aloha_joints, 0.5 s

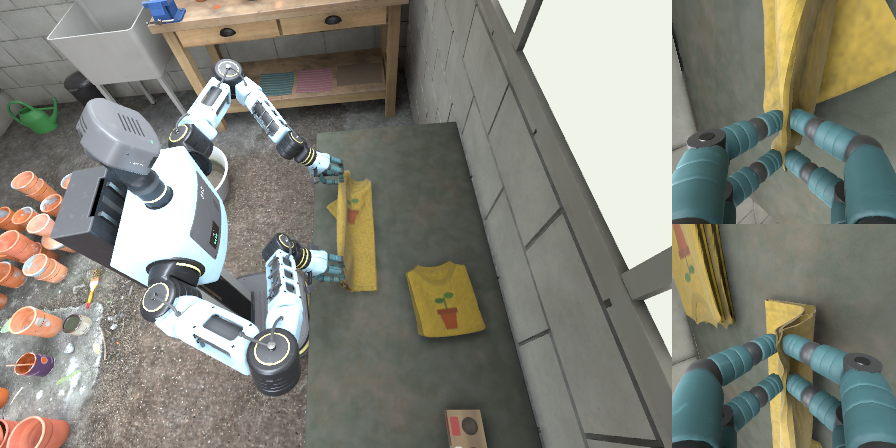R joints 100 40 -118 137 41 -84 -65, 428 -129 900, 62 -9 -78, -77 12 -63, 0, tips 18 -10 129, 19 6 127, -19 8 129, -19 -8 128. L joints 105 71 -124 133 40 -53 72, 483 226 901, 63 -10 -77, -76 12 -63, 0, tips 19 9 129, 19 -6 128, -19 -8 128, -19 8 128. Torso joints 670. Base. Camera 466 -496 1805, -2 51 -86, 98 -14 -11
[1.830, 1.238, -2.169, 2.314, 0.700, -0.925, 1.260, 0.00, 0.019, 0.009, 0.129, 0.019, -0.006, 0.128, -0.019, -0.008, 0.128, -0.019, 0.008, 0.128, 1.737, 0.699, -2.061, 2.389, 0.714, -1.464, -1.137, 0.00, 0.018, -0.010, 0.129, 0.019, 0.006, 0.127, -0.019, 0.008, 0.129, -0.019, -0.008, 0.128, 0.670, 0.000, 0.000, 0.000]

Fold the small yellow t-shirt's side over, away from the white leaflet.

[1.630, 1.291, -2.177, 2.355, 0.312, -0.889, 1.454, 0.00, 0.019, -0.014, 0.114, 0.019, 0.025, 0.104, -0.019, 0.026, 0.102, -0.019, -0.026, 0.103, 1.619, 0.608, -2.176, 2.398, 0.460, -1.564, -0.969, 0.00, 0.019, 0.014, 0.115, 0.019, -0.025, 0.104, -0.019, -0.026, 0.103, -0.019, 0.025, 0.103, 0.668, 0.000, 0.000, 0.000]
